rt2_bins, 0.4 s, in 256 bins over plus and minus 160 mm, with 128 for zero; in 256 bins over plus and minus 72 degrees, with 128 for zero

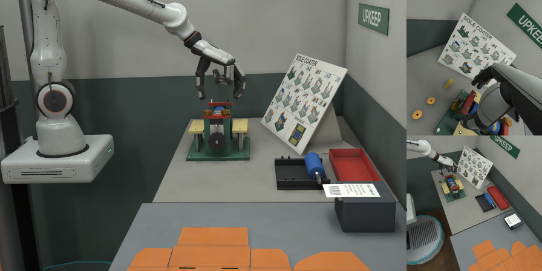R 578 146 174, 0 -1 -100, 100 10 0, 95, tips 21 8 177, 34 124 178, 9 125 178, -14 57 94, -31 56 84. Base. Camera 669 -1569 532, -9 96 -28, 100 8 -5

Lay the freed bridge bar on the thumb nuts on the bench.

0 128 128 126 128 128 128 78 128 128 128 128 128 128 128 128 128 128 128 128 128 128 128 128 128 128
